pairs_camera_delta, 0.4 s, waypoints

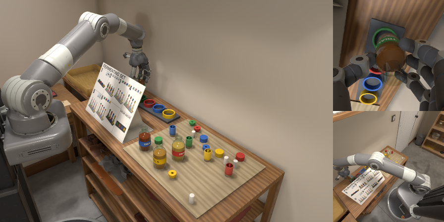R -159 -185 1591, 3 84 54, 55 -46 69, 49, tips 0 -32 175, 30 24 176, 0 39 178, -30 23 176. Base. Camera 796, 1 -86 -50

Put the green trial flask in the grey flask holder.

position x=-1 y=+29 z=+8 grip=-14 thumb thumb_x=+0 thumb_y=+29 thumb_z=-11 index index_x=+0 index_y=-12 index_z=-3 middle middle_x=+0 middle_y=-32 middle_z=-9 ring ring_x=+0 ring_y=-8 ring_z=-2 | base forward=+0 left=+0 turn_left=+0.0
